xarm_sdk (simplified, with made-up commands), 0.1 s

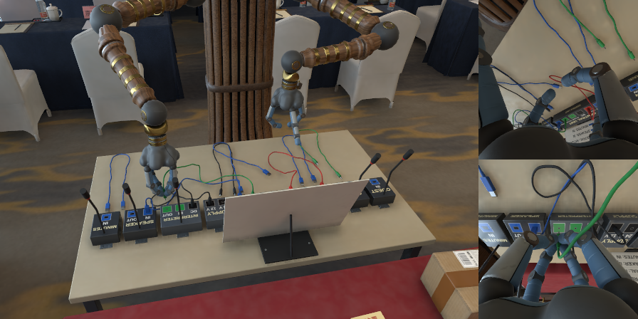R 786 -443 119, 21 -2 -98, 70 70 13, 6, tips 0 -13 178, 14 0 178, 1 13 177, -12 -2 177. L 530 65 166, 0 -2 -100, -5 100 -2, 24, tips 0 22 163, 146 0 157, 0 -22 163, -146 0 157. Base. Camera 1771 -371 965, -79 16 -60, 19 98 0
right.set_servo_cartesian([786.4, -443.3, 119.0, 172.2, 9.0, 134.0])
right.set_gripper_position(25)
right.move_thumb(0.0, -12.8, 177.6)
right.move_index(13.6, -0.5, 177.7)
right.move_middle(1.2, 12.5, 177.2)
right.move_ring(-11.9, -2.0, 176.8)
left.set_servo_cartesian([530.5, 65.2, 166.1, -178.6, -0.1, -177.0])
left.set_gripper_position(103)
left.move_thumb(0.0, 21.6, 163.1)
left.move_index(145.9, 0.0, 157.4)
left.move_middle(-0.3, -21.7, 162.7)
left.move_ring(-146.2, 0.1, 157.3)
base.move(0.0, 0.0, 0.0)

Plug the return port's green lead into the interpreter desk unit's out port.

right.set_servo_cartesian([791.3, -444.8, 109.3, 172.2, 9.4, 134.0])
right.set_gripper_position(0)
right.move_thumb(0.0, 3.5, 167.2)
right.move_index(-10.8, -0.4, 161.3)
right.move_middle(0.1, -10.4, 161.8)
right.move_ring(9.9, 0.0, 162.4)
left.set_servo_cartesian([532.0, 66.9, 165.0, -179.8, 0.1, -179.8])
left.set_gripper_position(104)
left.move_thumb(0.0, 21.5, 163.1)
left.move_index(146.0, 0.0, 157.3)
left.move_middle(-0.5, -22.1, 162.6)
left.move_ring(-146.4, 0.1, 157.0)
base.move(-0.1, 0.1, 0.0)
